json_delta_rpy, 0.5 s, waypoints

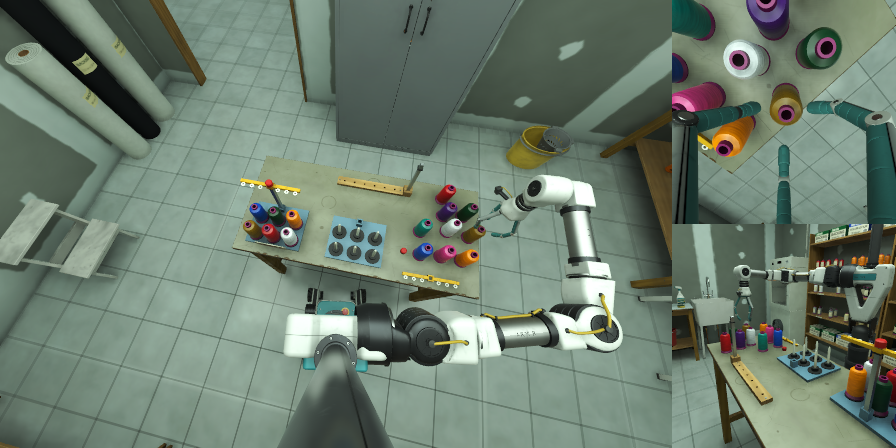R 423 -594 151, 0 0 -100, 9 -100 0, 65, tips 0 -39 200, 34 19 199, -34 19 199. Base. Camera 73 -10 1033, 36 2 -93, 3 -100 -1

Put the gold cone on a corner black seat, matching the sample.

{"arm": {"position": {"x": 0.0, "y": -5.0, "z": -59.4}, "rotation": {"roll": -0.4, "pitch": -0.1, "yaw": 0.0}, "thumb": {"thumb_x": 0.0, "thumb_y": 1.4, "thumb_z": 0.0}, "index": {"index_x": -0.9, "index_y": -0.4, "index_z": 0.0}, "middle": {"middle_x": 0.9, "middle_y": -0.4, "middle_z": 0.0}}, "base": {"forward": 0.0, "left": 0.1, "turn_left": 0.0}}
